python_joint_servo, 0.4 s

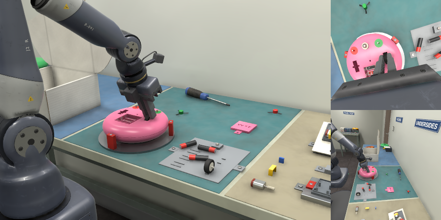R joints 12 10 117 9 32 -19, 420 -55 81, 37 1 -93, 1 -100 0, 11. Torso joints 398. Base. Camera -317 -677 464, 74 57 -36, 59 -80 -5
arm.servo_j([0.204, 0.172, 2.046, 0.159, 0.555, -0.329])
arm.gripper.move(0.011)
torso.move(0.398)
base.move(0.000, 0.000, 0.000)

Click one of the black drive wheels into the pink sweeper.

arm.servo_j([0.208, 0.184, 2.048, 0.167, 0.551, -0.338])
arm.gripper.move(0.000)
